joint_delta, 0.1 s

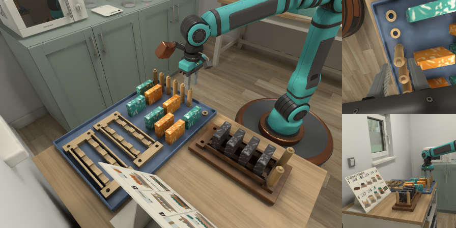R joints 30 3 100 0 77 58, 603 -311 926, 0 0 -100, 100 5 0, 35. Camera 1153 128 1436, -50 -51 -70, -71 71 -1

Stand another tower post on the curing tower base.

R499505526500469501500
